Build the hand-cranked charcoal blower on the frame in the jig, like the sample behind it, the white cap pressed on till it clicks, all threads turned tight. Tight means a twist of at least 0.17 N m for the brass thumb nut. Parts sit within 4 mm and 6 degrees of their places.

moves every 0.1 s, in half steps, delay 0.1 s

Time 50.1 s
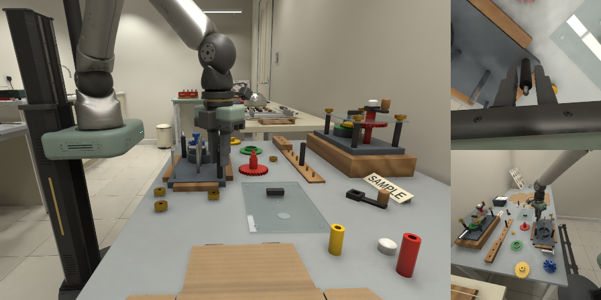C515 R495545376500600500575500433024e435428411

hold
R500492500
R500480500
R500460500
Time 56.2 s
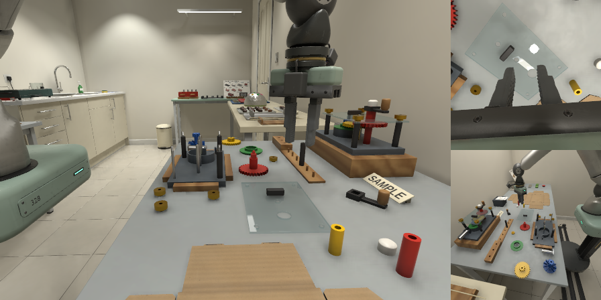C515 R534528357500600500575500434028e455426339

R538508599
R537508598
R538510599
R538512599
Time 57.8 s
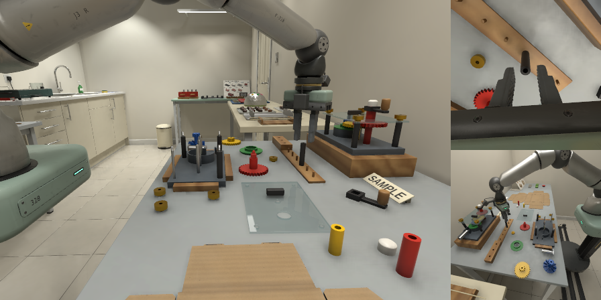C515 R551539402500600500574500433028e473453366

R500538500
R500532500
R500516500
hold
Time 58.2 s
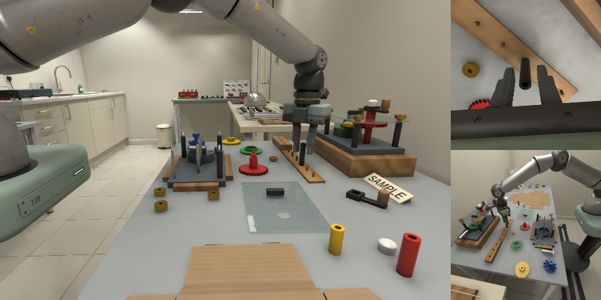C515 R551547402500600500574500433028e474457367

R500500500
R500500500500500500472
hold
hold
hold
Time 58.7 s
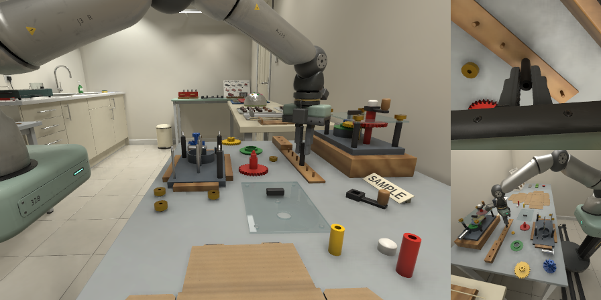C515 R551547402500600500574500433013e475457367

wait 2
R500484500
R496464500
R481444494
R459436486
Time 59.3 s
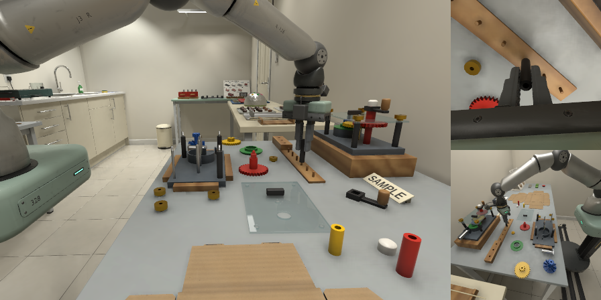C515 R551543402500600500574500433013e474455366

R434444479
R413460472e442410461
R404468467e437414460
R402472466e433420469
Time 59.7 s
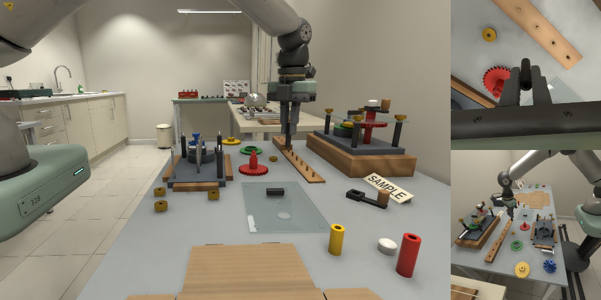C515 R537532398501600500574499433013e463437360

R403474469e429428476
R403476469
R401478468
R401480468
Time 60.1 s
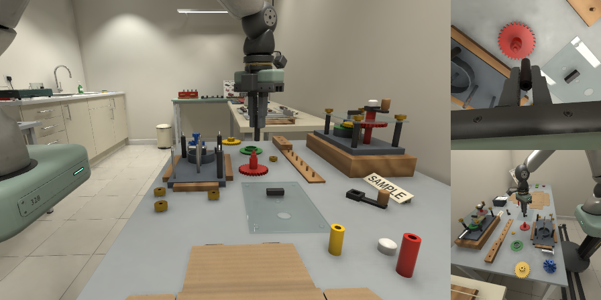C515 R516526391501600500574499433013e447420354

R401480468
R401480468
R401480468
R403484469
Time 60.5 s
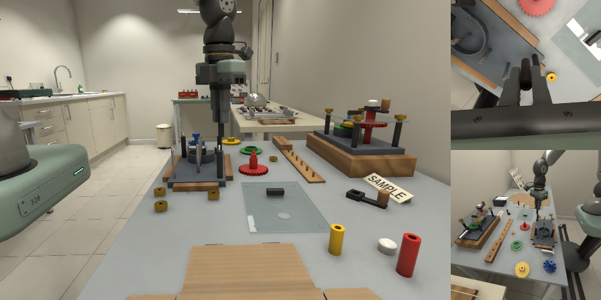C515 R493521383501600500574499433013e428409350

R407494469
R417506472
R442516481
R468520491
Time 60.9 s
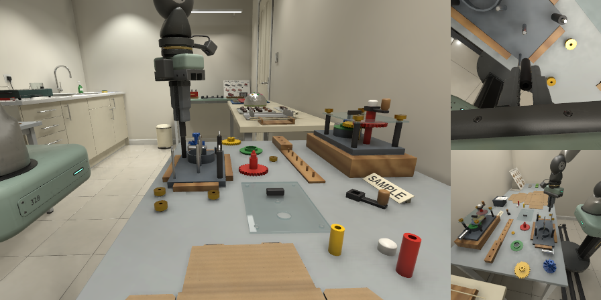C515 R473520377500600500574499433013e409403349

R486514497
hold
hold
hold
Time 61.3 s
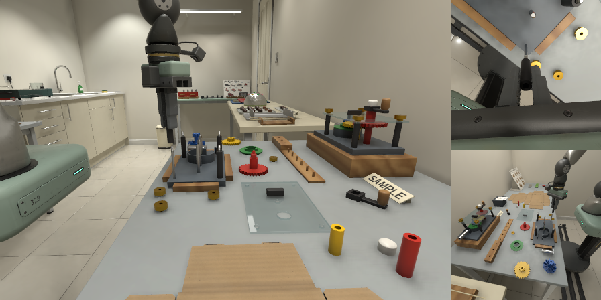C515 R468523375500600500574500433013e408403349

hold
R502506501
R503514502
R503516502
R502514501
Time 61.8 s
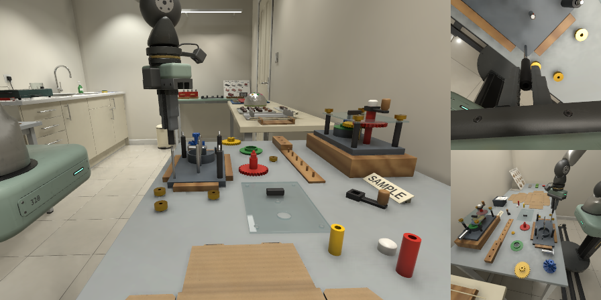C515 R469524376500600500574500433013e409403349

R500508500
hold
hold
R500514500
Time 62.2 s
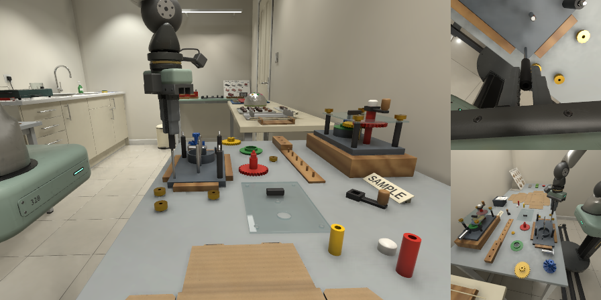C515 R469526376500600500574500433013e411403349

R500530500
R500538500
R500538500
R500538500
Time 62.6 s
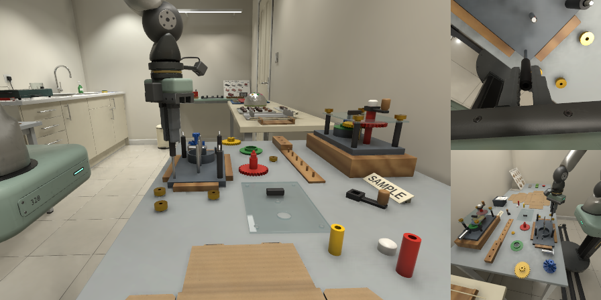C515 R469532376500600500574500433013e416404349

R500540500
R500538500
R500536500
R500528500
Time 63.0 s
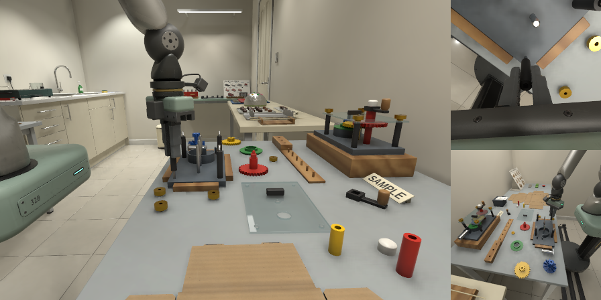C515 R469540376500600500574500433013e424407350

R500518500
R500508500
hold
R500502500
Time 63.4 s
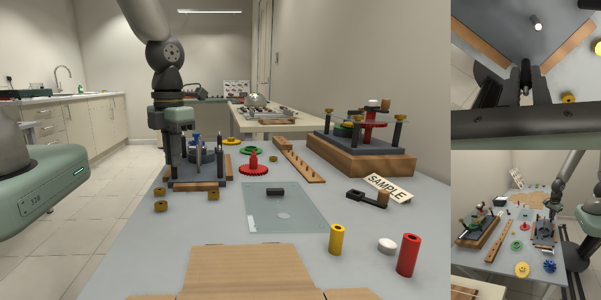C515 R469545376500600500574500433013e428409351

hold
R500502500500500500511
hold
R500498500
R500482500
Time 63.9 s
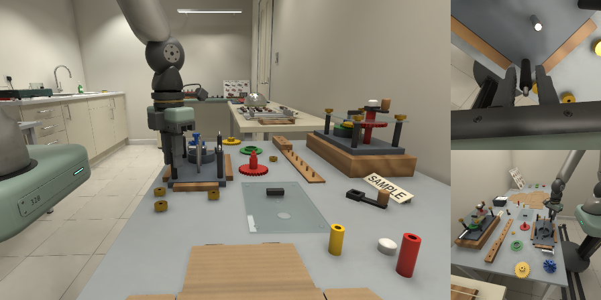C515 R469545376500600500574500433024e428409351

R500460500
R499432502
R500416512500500500520
R502436549500496500500
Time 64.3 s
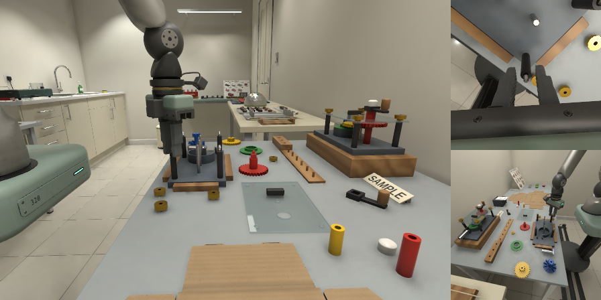C515 R469536376500600500574500433024e420406350

R504466587500494500500
R504488608500494500500
R502496611500494500500
R503500609500494500500
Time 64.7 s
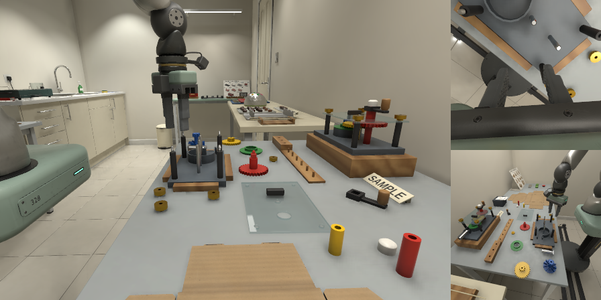C515 R470526392500600500577499436044e417405353

R503502609502494501500
R503506609502494501500
R503510609500494500500
R503516609500494500500
